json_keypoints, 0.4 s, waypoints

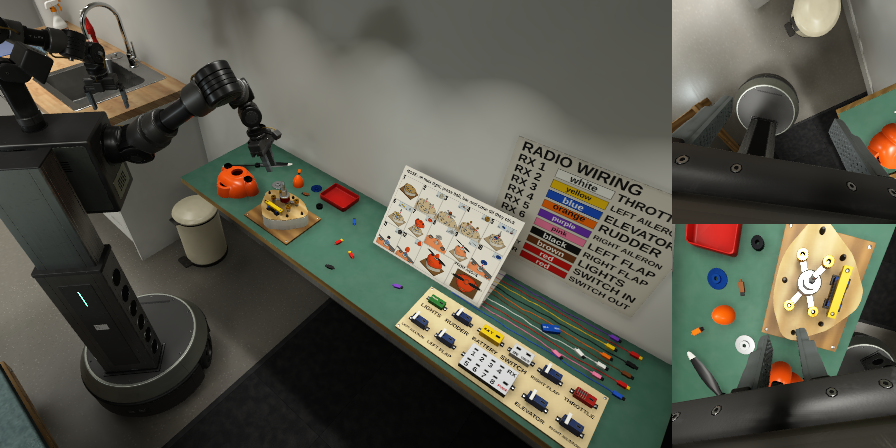R 163 -656 189, -9 -24 -97, -94 35 0, 28. L 484 -41 289, 0 0 -100, 0 -100 0, 110. Base. Camera -1130 -758 1113, 72 -8 -69, -10 -99 0
{"right": {"points": [173.5, -627.7, 304.7, 185.4, -664.8, 188.6, 140.3, -647.9, 188.6]}, "left": {"points": [484.2, -41.3, 408.8, 484.0, -106.2, 288.7, 484.0, 23.8, 288.8]}, "base": [0.0, 0.0, 0.000]}

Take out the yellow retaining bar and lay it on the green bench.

{"right": {"points": [101.9, -627.9, 307.0, 88.1, -675.9, 195.2, 54.3, -641.6, 195.1]}, "left": {"points": [483.9, -40.9, 408.8, 483.9, -105.9, 288.8, 483.9, 24.1, 288.8]}, "base": [-0.1, 0.1, 0.000]}
